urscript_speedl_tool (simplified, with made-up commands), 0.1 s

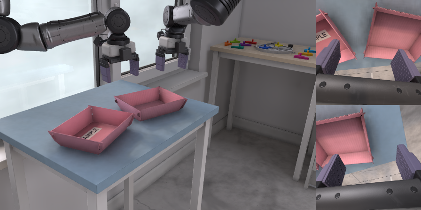R 59 292 1108, -4 100 -3, 79 5 61, 94. L -111 292 976, 5 100 4, 79 -6 61, 94. Camera 436, 1 38 93, 100 -3 0

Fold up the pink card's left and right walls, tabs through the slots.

right: speedl(in_tool([0.000, 0.000, 0.000, 0.00, 0.00, 0.00]), a=5)
right: rq_move(1)
left: speedl(in_tool([0.000, 0.000, 0.000, 0.00, 0.00, 0.00]), a=5)
left: rq_move(0)
